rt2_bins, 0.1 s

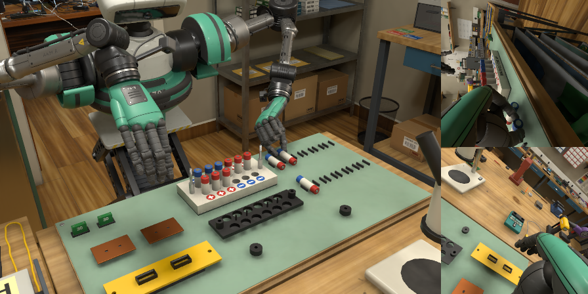R 573 -177 1091, 0 0 -100, 100 2 0, 96, tips 15 -12 123, 21 106 124, 4 106 125, -13 107 122, -28 104 102. L 416 227 909, 64 5 -77, -8 100 0, 5, tips 15 -33 124, 16 -61 125, 7 -44 72, -10 -40 63, -21 -39 57. Base. Camera 1207 -392 1475, -76 43 -49, 50 87 -3

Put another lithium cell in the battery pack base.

0 128 128 128 128 128 128 0 128 128 128 128 128 128 128 128 128 128 128 128 128 128 128 129 128 136 128 128 128 255 127 130 129 127 127 129 128 128 127 128 128 127 128 128 128 128 128 128
